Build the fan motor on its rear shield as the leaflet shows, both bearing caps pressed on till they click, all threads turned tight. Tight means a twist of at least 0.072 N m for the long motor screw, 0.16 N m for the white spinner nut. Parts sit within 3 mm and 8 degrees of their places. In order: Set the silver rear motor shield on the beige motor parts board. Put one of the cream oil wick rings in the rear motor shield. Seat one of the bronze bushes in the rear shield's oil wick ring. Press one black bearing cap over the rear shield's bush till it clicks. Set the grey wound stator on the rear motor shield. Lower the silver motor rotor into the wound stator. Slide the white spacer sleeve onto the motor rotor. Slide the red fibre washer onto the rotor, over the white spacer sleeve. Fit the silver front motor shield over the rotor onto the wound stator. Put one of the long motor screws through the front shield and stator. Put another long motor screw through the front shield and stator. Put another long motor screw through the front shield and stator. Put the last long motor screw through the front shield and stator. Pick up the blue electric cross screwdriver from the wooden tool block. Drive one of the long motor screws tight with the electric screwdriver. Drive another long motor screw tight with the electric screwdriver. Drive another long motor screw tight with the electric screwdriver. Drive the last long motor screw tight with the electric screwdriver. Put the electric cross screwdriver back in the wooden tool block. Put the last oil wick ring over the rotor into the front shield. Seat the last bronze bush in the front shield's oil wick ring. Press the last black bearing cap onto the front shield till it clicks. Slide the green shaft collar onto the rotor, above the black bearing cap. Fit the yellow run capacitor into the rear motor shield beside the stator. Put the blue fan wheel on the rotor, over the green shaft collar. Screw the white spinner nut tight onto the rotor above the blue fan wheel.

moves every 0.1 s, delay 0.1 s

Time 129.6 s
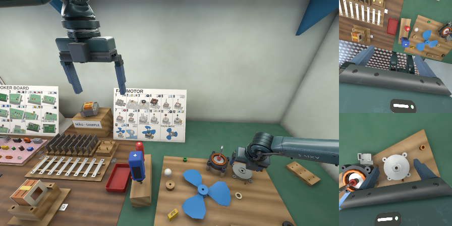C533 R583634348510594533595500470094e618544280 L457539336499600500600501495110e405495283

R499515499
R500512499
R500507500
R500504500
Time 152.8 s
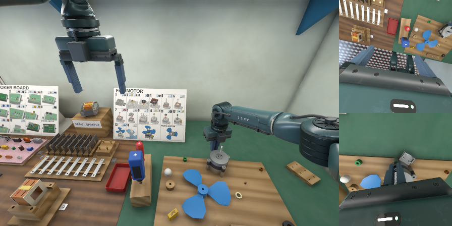C533 R554628367500600500598500521008e584549302 L457538336499600500600501495110e406495283

hold
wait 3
R500500501500500500510
hold
hold
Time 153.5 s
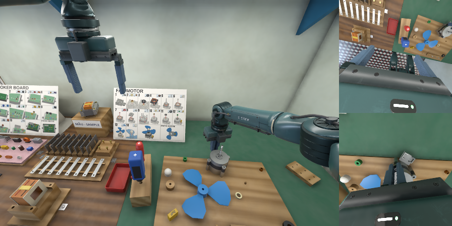C533 R554628367500600500598500521016e583549302 L457538336499600500600501495110e406495283

hold
R500499500
R500488500
R500475499
R500462498
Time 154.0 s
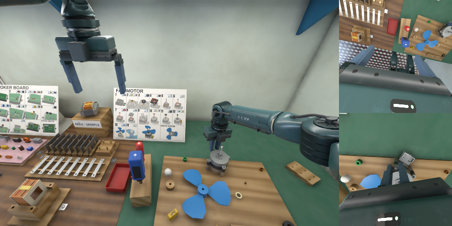C533 R554626367500600500598500521018e584548302 L457538336499600500600501495110e405495283

R500456497500500500503
R501460491
R503469482499499500500
R505484470
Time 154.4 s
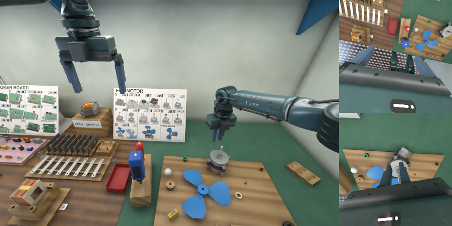C533 R554607364500600500598500521021e592537299 L457538336499600500600501495110e406495283

R506495461500498500500
R507504454500498500500
R508508451499498500500
R508510450499498500500
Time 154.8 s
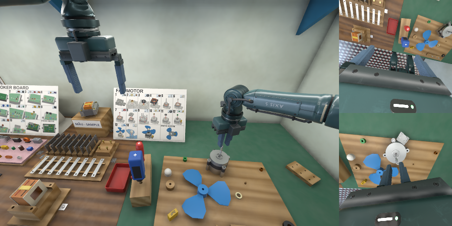C533 R557605347500600501597500523021e607534290 L457538336499600500600501495110e405495283

R508511449499498500500e529499475
R508510449499498500500e527499474
R508510449499498500500e523501475
R508510449499498500500
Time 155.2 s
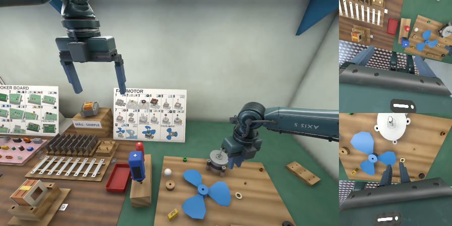C533 R560609325500600501596500526021e618534279 L457538336499600500600501495110e405495283

R507510449500498500500
R507510451500498500500
R507513453499498500500
R506522464499498500500
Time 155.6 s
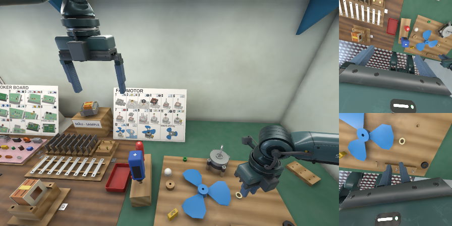C533 R563613303500600501596500529021e627537267 L457538336499600500600501495110e406495283

R504531477
R502533488499499499500e499510504
R501528496e496508507
R500519500e497506506
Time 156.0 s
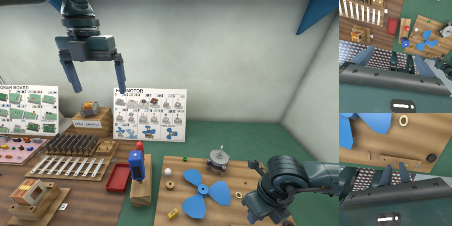C533 R564625294500600500595500531021e628542266 L457538336499600500600501495110e405495283

R500511501e499503503
R500504501
hold
hold
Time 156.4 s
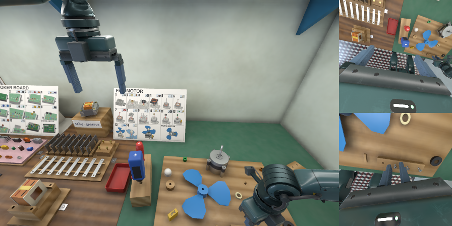C533 R564630294500600500595500531021e627543267 L457538336499600500600501495110e405495283

hold
hold
R499503497
R499506495
R499509496
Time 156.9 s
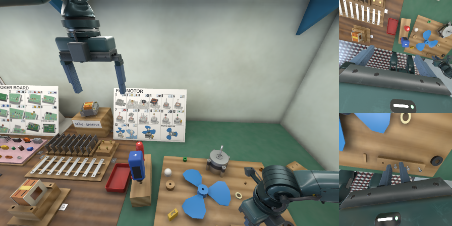C533 R564630293500600500595500531021e627543267 L457538336499600500600501495110e405495283

R500510498
R500508500
hold
R500501500
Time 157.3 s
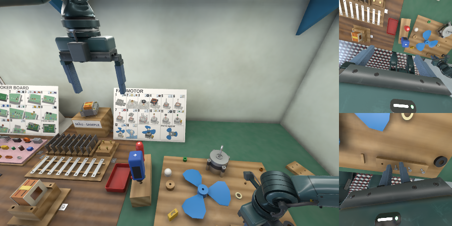C533 R564634293500600500595500531021e626545268 L457538336499600500600501495110e405495283

R500501500500500500479
hold
hold
hold
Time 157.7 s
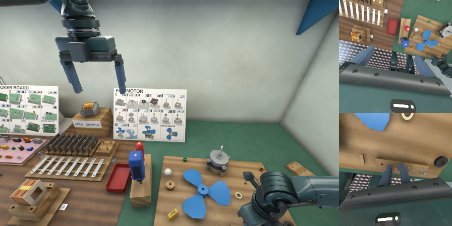C533 R564634293500600500595500531021e626545268 L457538336499600500600501495110e405495283

hold
hold
hold
hold
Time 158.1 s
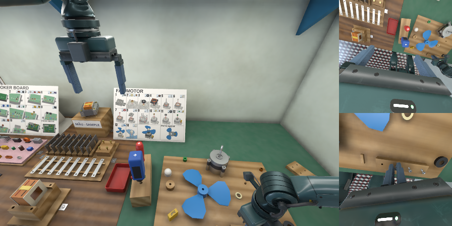C533 R564634293500600500595500531008e626545268 L457538336499600500600501495110e405495283

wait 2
R500490500
R499479500
R498472504500496500500
R496471510500491500500
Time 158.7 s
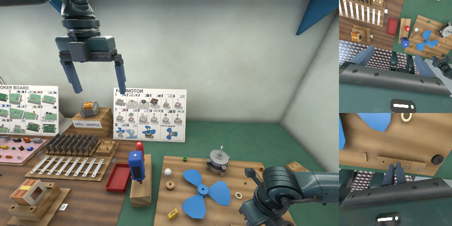C533 R564628293500600500595500532008e627544267 L457538336499600500600501495110e405495283

R492476522500480500500e493486512
R488484533499469500500e485486524
R486489539499465500500e482488527
R486489540500464501500
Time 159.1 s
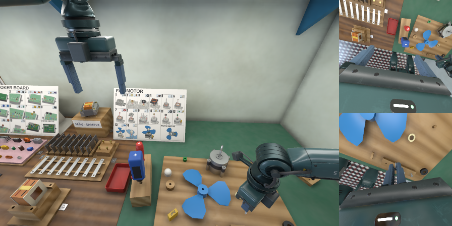C533 R560619304500600500578500562008e624538271 L457538336499600500600501495110e405495283

R486489539500464501500
R486488539500463500500
R486489539500463500500
R486489539500463500500
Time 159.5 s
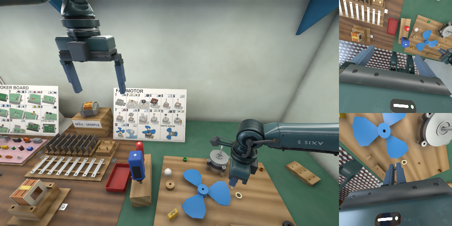C533 R554615321500600500535500594008e616535282 L457538336499600500600501495110e405495283

R486489538500464501500e476495520
R488492535500467500500
R492502524500477500500
R496513511500488500500
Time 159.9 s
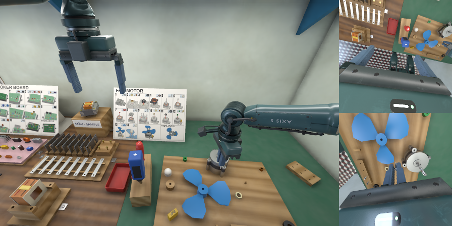C533 R549611336500600500486500599008e606533291 L457538336499600500600501495110e406495283

R499514503
R501510501
hold
hold
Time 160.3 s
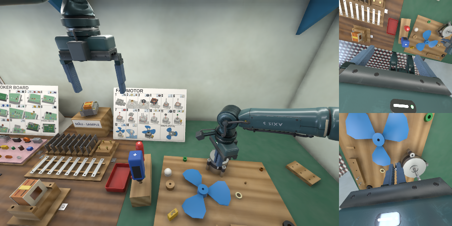C533 R548616338500600500480500598008e603536293 L457538336499600500600501495110e406495283

hold
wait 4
R497501507
R494501516
R491501524
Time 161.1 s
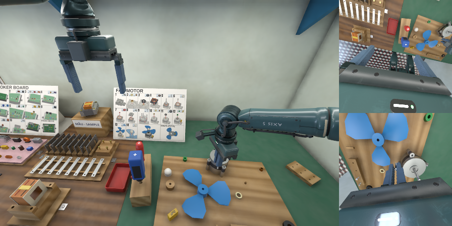C533 R547616340500600500480500598008e601537294 L457538336499600500600501495110e405495283

R490502528
R491504523
R494506516
R497506508
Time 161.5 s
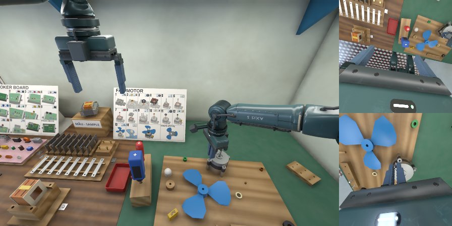C533 R544618350500600499480501598008e592540299 L457538336499600500600501495110e406495283

R499505503
R500504500
hold
hold
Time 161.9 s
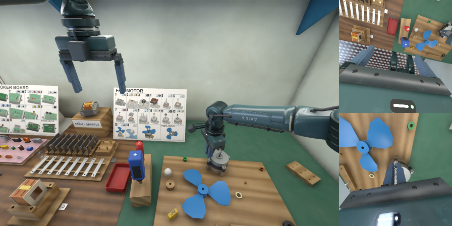C533 R543620352500600500480500598008e592541299 L457538336499600500600501495110e406495283

hold
R500500500
R500501500
R500503500
R500504500
R500504500
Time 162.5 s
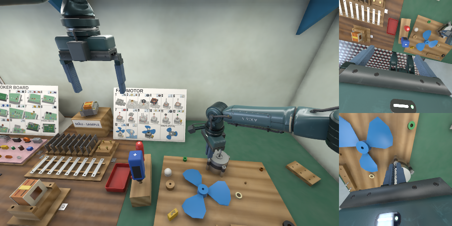C533 R543621351500600500480500598008e592542299 L457538336499600500600501495110e406495283

R500504500
R500505500
R500505500
R500505500
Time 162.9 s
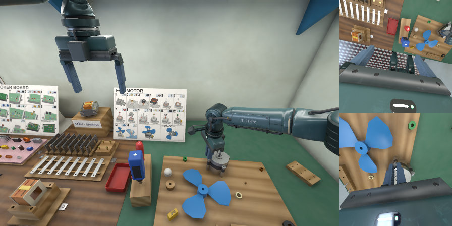C533 R543622351500600500480500598008e591543299 L457538336499600500600501495110e406495283

R500504499
R500504499
R500504500
R500505500
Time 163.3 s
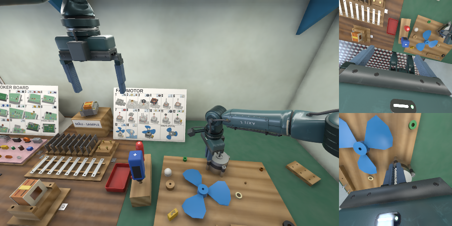C533 R543624351500600500480500598008e591543299 L457538336499600500600501495110e406495283

R500504500
R500504500
R500504500
R500504500
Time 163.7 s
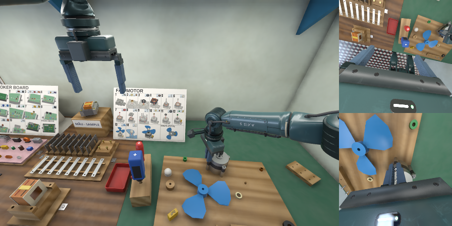C533 R543626351500600500480500598008e591545300 L457538336499600500600501495110e406495283

R500504500
R500503500
hold
R500500500
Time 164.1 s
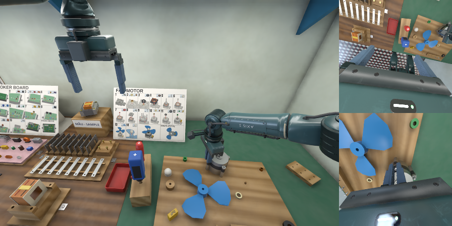C533 R544627351500600500480500598008e591545300 L457538336499600500600501495110e406495283

hold
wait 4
R499500500500500500510
hold
hold
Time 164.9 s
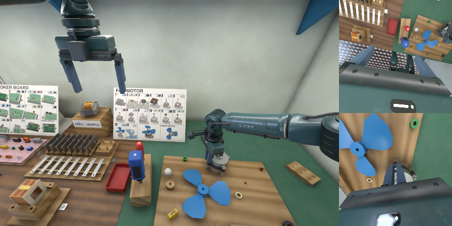C533 R543627351500600500480500598012e591545300 L457538336499600500600501495110e406495283

hold
R500496500
R500488500
R503481496
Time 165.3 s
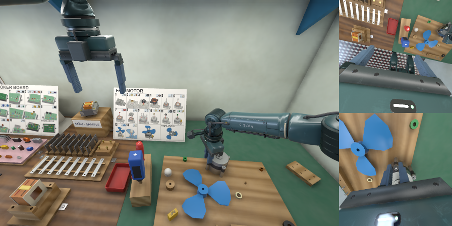C533 R543625351500600500480500598018e591544299 L457538336499600500600501495110e406495283

R508482485500499500500
R514487472500498500503
R520496461500498500500
R524502454500498500500
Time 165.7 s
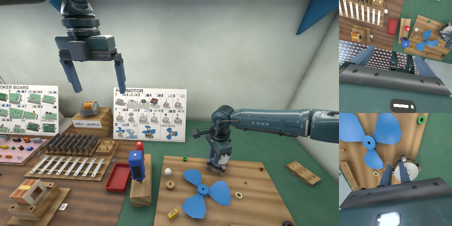C533 R548619343500600500478500598021e598540296 L457538336499600500600501495110e406495283

R525504452499497500500
R525504452499497500500
R525505451499498500500
R525505451500498500500e530498465
